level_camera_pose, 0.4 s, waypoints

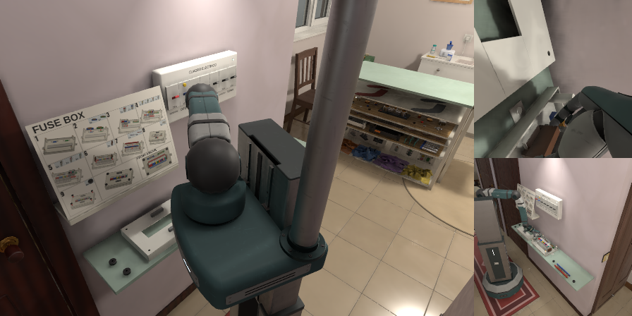R -114 897 1056, 42 82 39, -75 7 66, 30, tips 14 15 124, 14 76 125, 6 45 63. Base. Camera 936, 1 56 83, 100 -3 0
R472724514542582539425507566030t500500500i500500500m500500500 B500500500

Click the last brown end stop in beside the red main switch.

R472728514542582538424508565015t502524495i503476494
